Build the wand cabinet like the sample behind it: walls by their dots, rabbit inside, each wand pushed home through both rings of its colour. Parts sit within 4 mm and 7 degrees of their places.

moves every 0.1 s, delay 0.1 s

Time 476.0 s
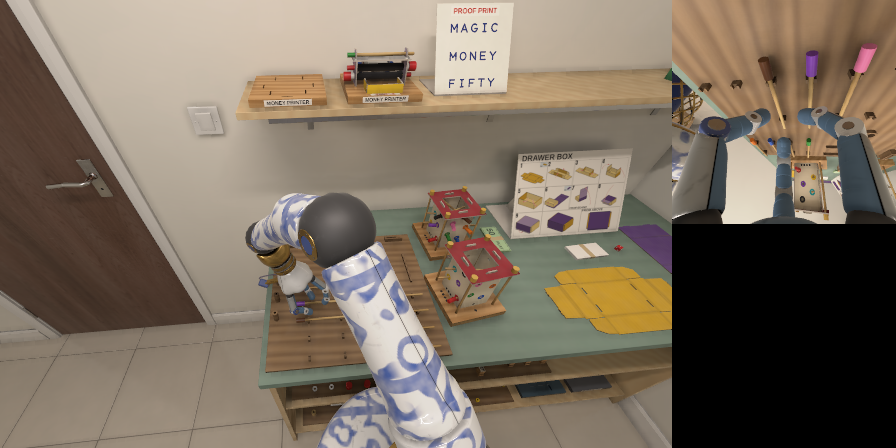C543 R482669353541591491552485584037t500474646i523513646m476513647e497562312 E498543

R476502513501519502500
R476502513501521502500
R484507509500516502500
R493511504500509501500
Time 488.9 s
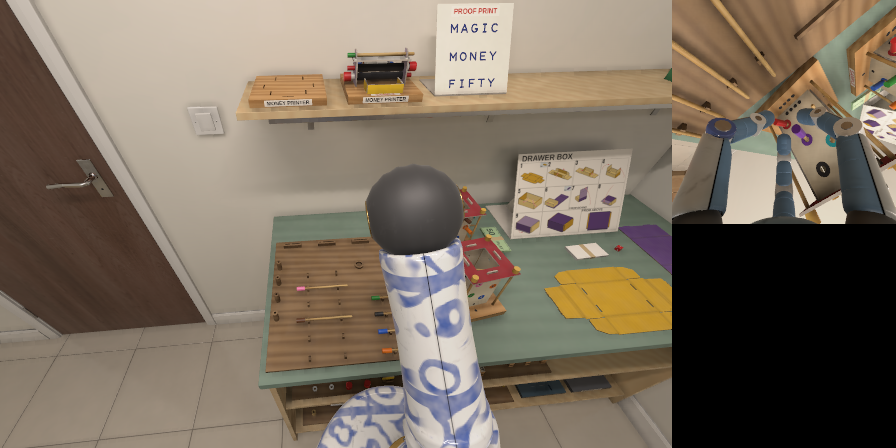C543 R563664363554581522569443543028t500479646i521512646m482510646e510549304 E498543

R497504513501503490500
R502503510500502493500
R506501505
R508500502500500499500
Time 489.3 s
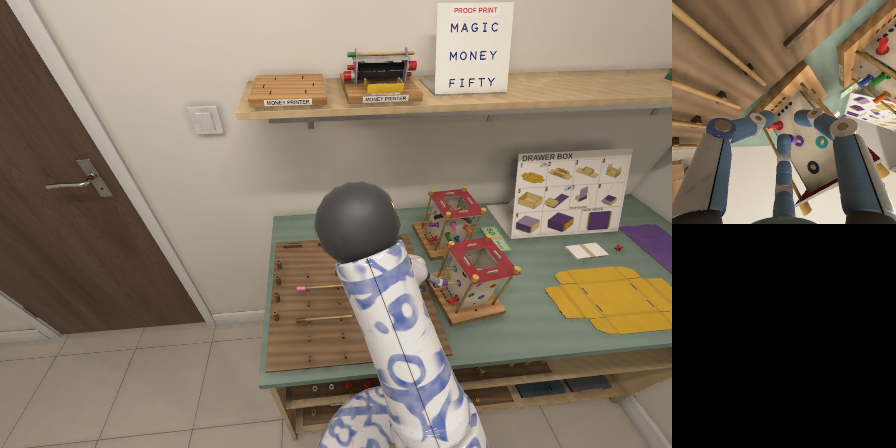C544 R562665367565573520563433541027t500479646i519511647m482510646e503555308 E498543

R509500501m499501501
R508500500
R508500500
R508500500m496504502
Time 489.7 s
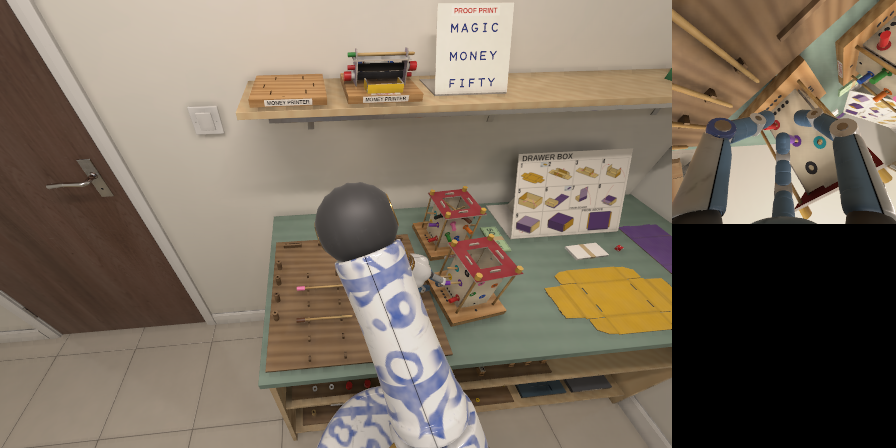C544 R565665367565573520562433541024t500479646i519511647m484508645e504555309 E498543

R507500501m496505502
R507500501m495506503
R508500500m495506503
R508500500m495506503
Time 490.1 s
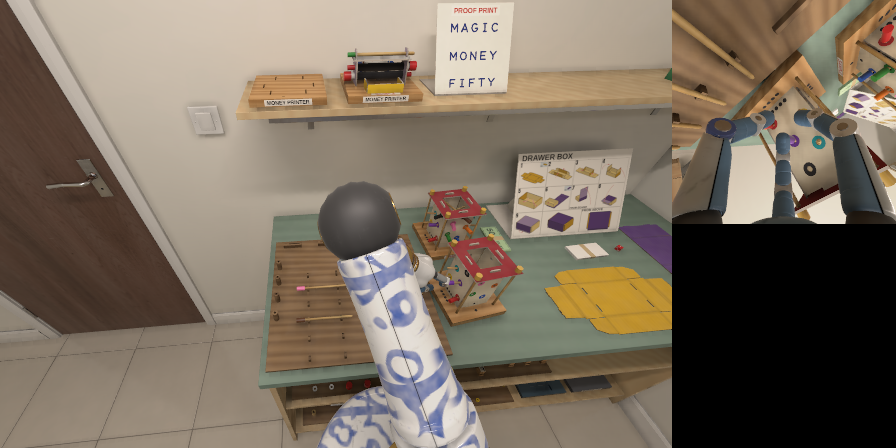C544 R568665368565573520562433541025t500479646i519511647m483509646e505555310 E498543

hold
Rm495505502
hold
hold
